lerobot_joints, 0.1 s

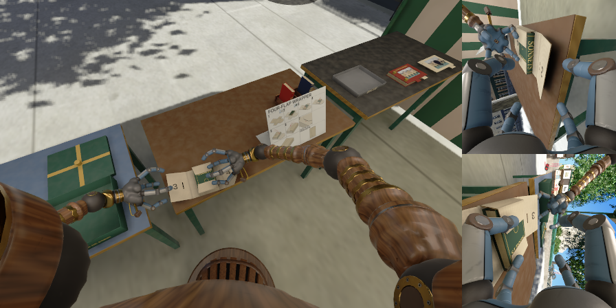R joints 17 57 -120 54 -3 60 92, 554 156 91, -36 91 -19, 60 39 70, 115, tips 0 -67 178, 67 0 178, 0 67 179, -68 1 179. L joints 105 66 -137 96 148 -33 -72, 460 381 66, 52 -70 -48, -77 -15 -62, 131, tips 0 76 178, 76 0 179, 0 -75 179, -76 0 179. Torso joints 556. Base. Camera 104 9 947, 55 5 -84, 9 -100 0
{"right_j1.pos": 17.1, "right_j2.pos": 56.7, "right_j3.pos": -120.4, "right_j4.pos": 53.7, "right_j5.pos": -2.9, "right_j6.pos": 60.4, "right_j7.pos": 92.3, "right_grip.pos": 59, "right_thumb_x.pos": 0.0, "right_thumb_y.pos": -67.4, "right_thumb_z.pos": 178.3, "right_index_x.pos": 67.2, "right_index_y.pos": 0.0, "right_index_z.pos": 178.4, "right_middle_x.pos": 0.0, "right_middle_y.pos": 67.2, "right_middle_z.pos": 178.6, "right_ring_x.pos": -67.6, "right_ring_y.pos": 0.5, "right_ring_z.pos": 178.9, "left_j1.pos": 104.7, "left_j2.pos": 65.7, "left_j3.pos": -137.3, "left_j4.pos": 96.1, "left_j5.pos": 147.6, "left_j6.pos": -32.5, "left_j7.pos": -72.0, "left_grip.pos": 67, "left_thumb_x.pos": 0.0, "left_thumb_y.pos": 75.5, "left_thumb_z.pos": 178.4, "left_index_x.pos": 76.2, "left_index_y.pos": -0.4, "left_index_z.pos": 178.7, "left_middle_x.pos": 0.0, "left_middle_y.pos": -75.2, "left_middle_z.pos": 179.2, "left_ring_x.pos": -76.2, "left_ring_y.pos": 0.1, "left_ring_z.pos": 178.6, "t1.pos": 555.6, "forward.pos": 0.0, "left.pos": 0.0, "turn_left.pos": 0.0}

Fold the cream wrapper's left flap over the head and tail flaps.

{"right_j1.pos": 16.1, "right_j2.pos": 56.2, "right_j3.pos": -120.4, "right_j4.pos": 51.9, "right_j5.pos": -2.5, "right_j6.pos": 61.9, "right_j7.pos": 93.3, "right_grip.pos": 60, "right_thumb_x.pos": 0.0, "right_thumb_y.pos": -68.5, "right_thumb_z.pos": 178.2, "right_index_x.pos": 68.1, "right_index_y.pos": 0.0, "right_index_z.pos": 178.2, "right_middle_x.pos": 0.0, "right_middle_y.pos": 67.5, "right_middle_z.pos": 178.4, "right_ring_x.pos": -84.4, "right_ring_y.pos": -12.5, "right_ring_z.pos": 177.9, "left_j1.pos": 104.6, "left_j2.pos": 65.8, "left_j3.pos": -137.3, "left_j4.pos": 96.1, "left_j5.pos": 147.6, "left_j6.pos": -32.5, "left_j7.pos": -72.0, "left_grip.pos": 67, "left_thumb_x.pos": 0.0, "left_thumb_y.pos": 75.1, "left_thumb_z.pos": 178.8, "left_index_x.pos": 75.9, "left_index_y.pos": -0.4, "left_index_z.pos": 178.6, "left_middle_x.pos": 0.0, "left_middle_y.pos": -75.5, "left_middle_z.pos": 179.2, "left_ring_x.pos": -76.4, "left_ring_y.pos": 0.5, "left_ring_z.pos": 178.8, "t1.pos": 555.1, "forward.pos": 0.0, "left.pos": 0.0, "turn_left.pos": 0.0}
